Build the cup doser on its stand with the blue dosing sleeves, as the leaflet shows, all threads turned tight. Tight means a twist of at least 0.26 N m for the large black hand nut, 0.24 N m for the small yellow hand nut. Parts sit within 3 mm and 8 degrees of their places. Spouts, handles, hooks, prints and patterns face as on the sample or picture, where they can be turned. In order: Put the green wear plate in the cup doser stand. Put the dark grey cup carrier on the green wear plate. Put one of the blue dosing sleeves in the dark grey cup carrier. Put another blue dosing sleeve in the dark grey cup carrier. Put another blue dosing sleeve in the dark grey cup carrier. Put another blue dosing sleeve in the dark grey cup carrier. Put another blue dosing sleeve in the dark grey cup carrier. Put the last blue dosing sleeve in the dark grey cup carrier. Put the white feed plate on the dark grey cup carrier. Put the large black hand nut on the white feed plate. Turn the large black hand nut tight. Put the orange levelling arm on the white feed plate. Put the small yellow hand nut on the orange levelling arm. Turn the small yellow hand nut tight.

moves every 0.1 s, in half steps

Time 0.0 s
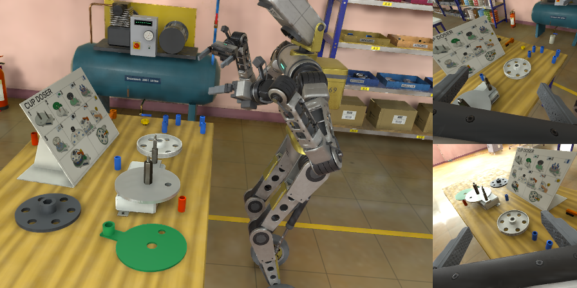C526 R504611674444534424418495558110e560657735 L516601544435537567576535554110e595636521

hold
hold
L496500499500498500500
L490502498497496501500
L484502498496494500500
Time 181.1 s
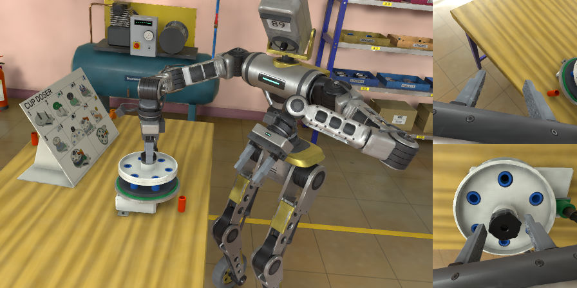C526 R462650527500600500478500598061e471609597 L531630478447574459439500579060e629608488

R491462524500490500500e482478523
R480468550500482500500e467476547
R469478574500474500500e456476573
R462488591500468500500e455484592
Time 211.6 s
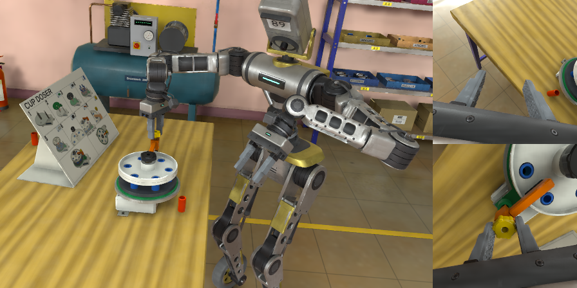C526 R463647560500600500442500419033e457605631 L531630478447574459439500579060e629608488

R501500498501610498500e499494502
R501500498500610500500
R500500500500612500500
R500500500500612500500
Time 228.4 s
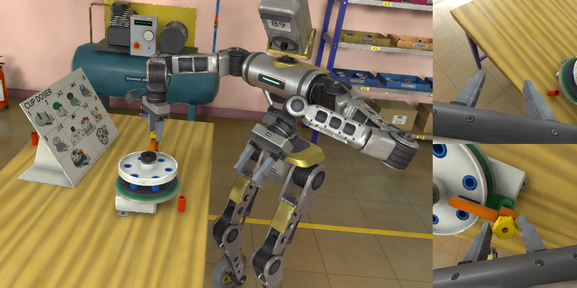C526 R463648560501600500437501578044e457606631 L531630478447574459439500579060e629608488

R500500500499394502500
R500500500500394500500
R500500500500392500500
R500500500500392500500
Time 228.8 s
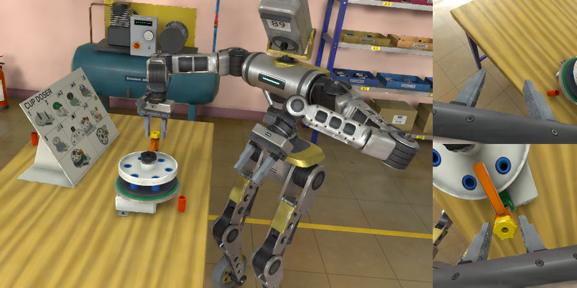C526 R463648560501600500401501511044e457606631 L531630478447574459439500579060e629608488

R500500500500392500500
R500500500500394500500
R500500500500394500500
R500500500498392499500
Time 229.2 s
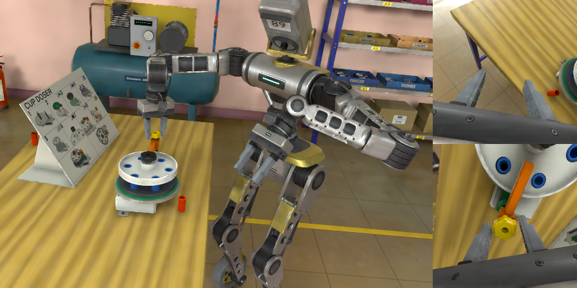C526 R463648560500600500422500438044e457605631 L531630478447574459439500579060e629608488

R500500500498392499500
R500500500500394500500
R500500500500394500500
R500500500500392500500
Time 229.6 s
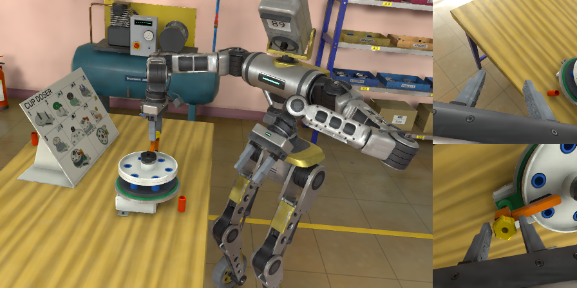C526 R463648560500600500489500401044e457605631 L531630478447574459439500579060e629608488

R498500499500392500500
R500500500500392500500
R500500500500398500500
R500500500500426500500
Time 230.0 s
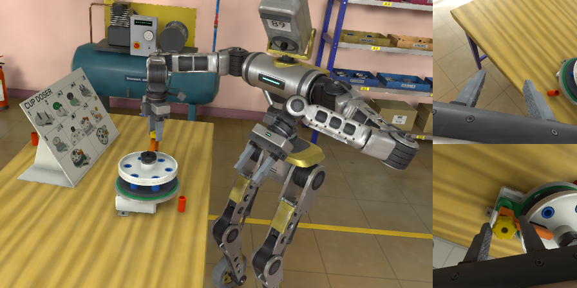C526 R463648560500600500562500421044e457604631 L531630478447574459439500579060e629608488

R500500500500458500500
R500500500500482500500
R500500500500494500500
hold
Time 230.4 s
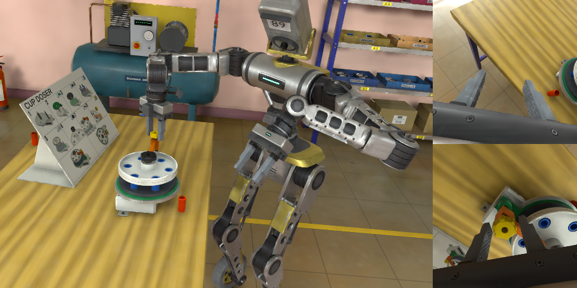C526 R463648560500600500576500435044e457604631 L531630478447574459439500579060e629608488

R500500500500500500495
hold
R500500500500500500495
hold
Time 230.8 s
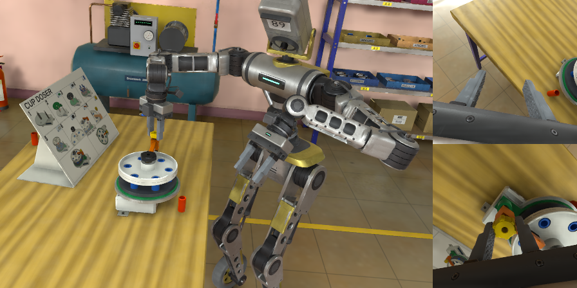C526 R463648560500600500576500435033e457604631 L531630478447574459439500579060e629608488

R500500500500500500495
hold
R500500500500508500495
R500500500500546500500
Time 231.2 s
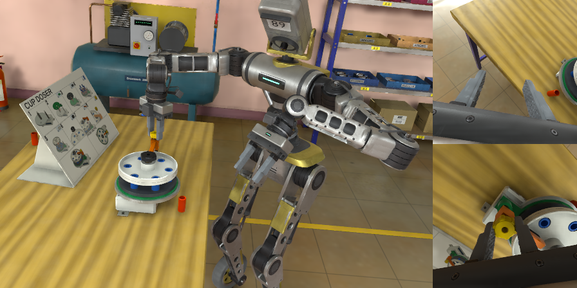C526 R463648560500600500575500434031e457604631 L531630478447574459439500579060e629608488

R500500500500586500500
R500500500500608500500
R500500500500612500500e499494502
R500500500500612500500
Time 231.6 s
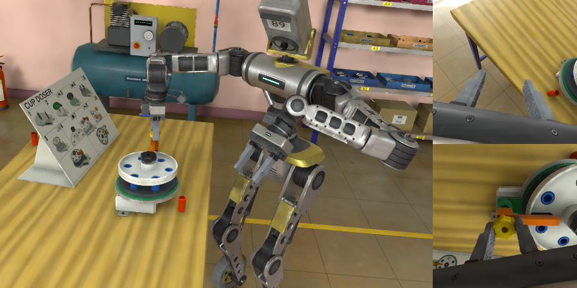C526 R463648560500600500513500401031e457604631 L531630478447574459439500579060e629608488

R500500500500610500500
R501500498500610500500
R501500498500612500500
R501500498500612500500
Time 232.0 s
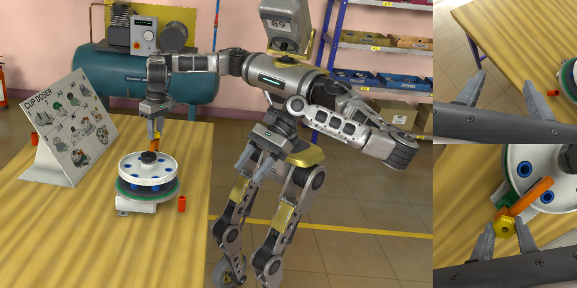C526 R463648560500600500437500422031e457605631 L531630478447574459439500579060e629608488

R501500498501612498500
R501500498501612498500
R501500498501612498500
R501500498501612498500
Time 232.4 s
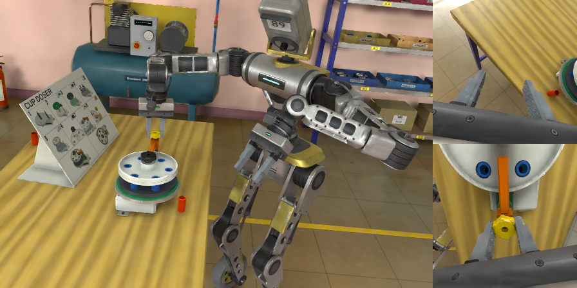C526 R463648560500600500400500492031e457605631 L531630478447574459439500579060e629608488

R499500497501612498500
R499500497500614500500
R499500497500618500500
R500500500500620500500
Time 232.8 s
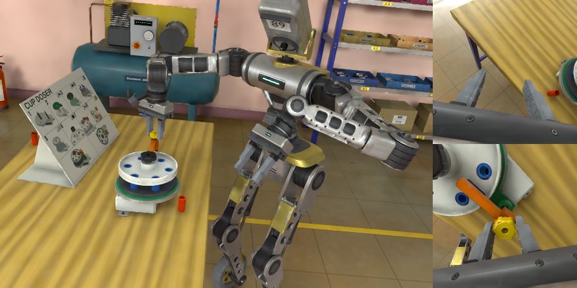C526 R463648560500600500417500556034e457606631 L531630478447574459439500579060e629608488

R502500501500620500495
R500500500500618500500
R500500500500618500500
R500500500500616500495
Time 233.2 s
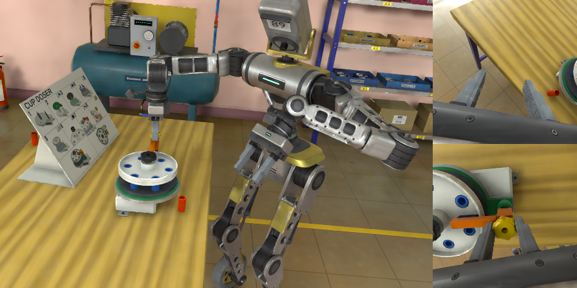C526 R463648560500600500497500600034e457607631 L531630478447574459439500579060e629608488

R501500498500608500500
R498500499500570500495
R498500499498530499500
hold
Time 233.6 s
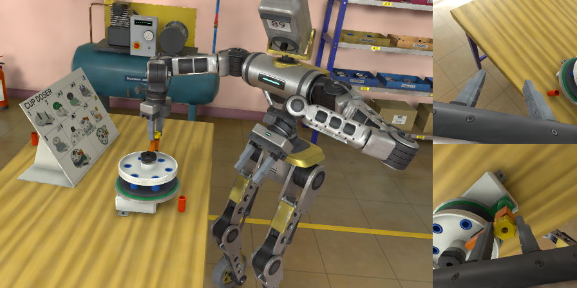C526 R463648560500600500546500589034e457608631 L531630478447574459439500579060e629608488

R501500498500502500500
hold
hold
R501500498500500500512
hold
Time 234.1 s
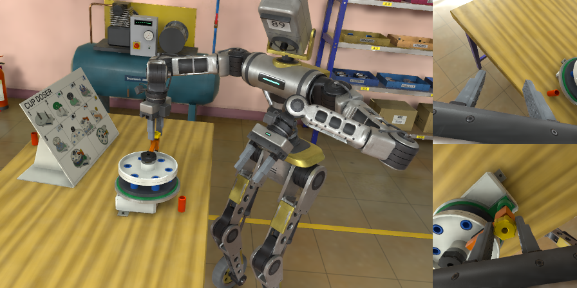C526 R463648560500600500546500589034e457608631 L531630478447574459439500579060e629608488

hold
hold
hold
hold
R500488500
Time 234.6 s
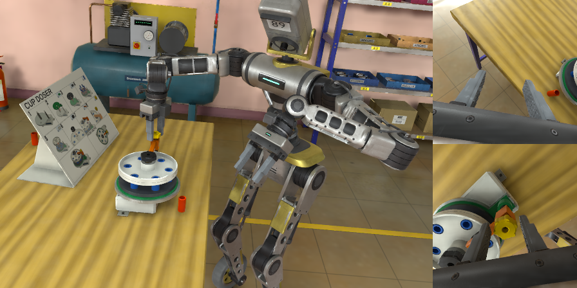C526 R463648560500600500546500589046e457608630 L531630478447574459439500579060e629608488

R499474502e498480499
R501462503500494500500e497464503
R502456507500488500524e496460509
R500454517500478500500e496458516
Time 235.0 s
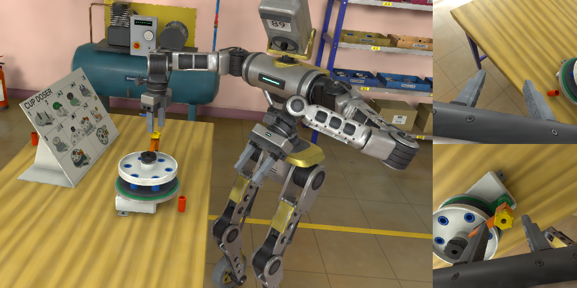C526 R463640561500600500541500591067e457602631 L531630478447574459439500579060e629608488

R500458528500468500500e498460527
R501462535500464500500e498466532
R502464539500462500500e500474534
R501466541500462500500e501470541
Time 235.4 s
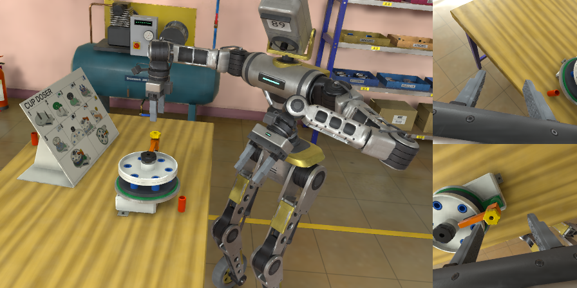C526 R463632568500600499515501599070e456595637 L531630478447574459439500579060e629608488

R500468543500464500500
R500468543500464500500
R501470546500464500500e505482536
R501472546502464501500e507476542
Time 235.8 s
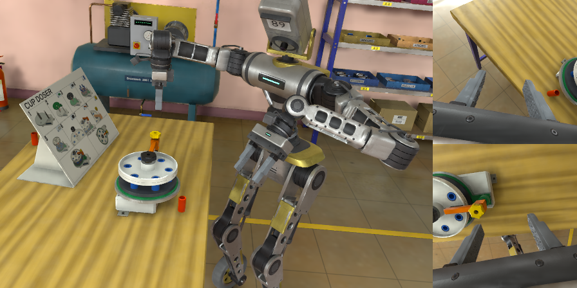C526 R463625578500600499488501599070e457590646 L531630478447574459439500579060e629608488

R502474544500464500500e508482540
R501478535501470498500
R499484525501480498500
R499492513502490501500
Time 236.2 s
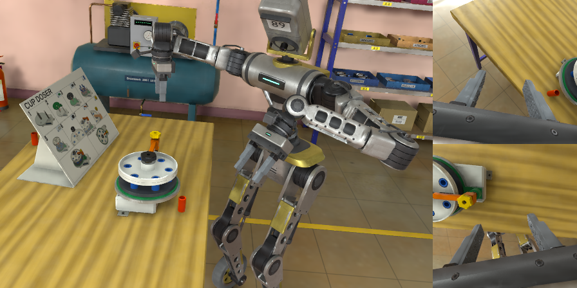C526 R463621585500600500469500595070e458588653 L531630478447574459439500579060e629608488

hold
R501500498500500500500
hold
R500500500
